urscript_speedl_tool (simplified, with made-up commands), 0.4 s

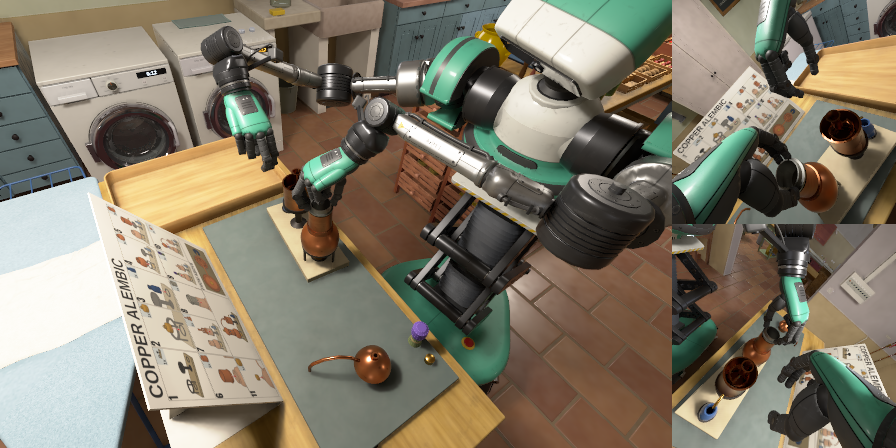R -136 456 612, 0 100 0, 53 0 -85, 40, tips 15 19 124, 24 74 125, 6 74 126, -10 40 66, -22 40 59. L -8 492 520, -1 100 -1, 98 1 19, 38, tips 15 -19 124, 24 -71 125, 7 -73 126, -10 -43 56, -22 -42 51. Camera 694, 4 73 68, 100 -5 0

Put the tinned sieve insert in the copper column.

right: speedl(in_tool([0.000, 0.000, 0.000, 0.00, 0.00, 0.00]), a=5)
right: rq_move(147)
right: set_thumb([0.000, 0.000, 0.000])
right: set_index([0.000, 0.000, 0.000])
right: set_middle([0.000, 0.000, 0.000])
right: set_ring([0.000, 0.000, 0.000])
right: set_little([0.000, 0.000, 0.000])
left: speedl(in_tool([0.000, -0.002, 0.011, 0.00, 0.00, 0.00]), a=5)
left: rq_move(143)
left: set_thumb([-0.006, 0.056, 0.010])
left: set_index([0.003, -0.025, 0.005])
left: set_middle([0.000, -0.037, 0.010])
left: set_ring([0.000, 0.000, 0.000])
left: set_little([0.000, 0.000, 0.000])
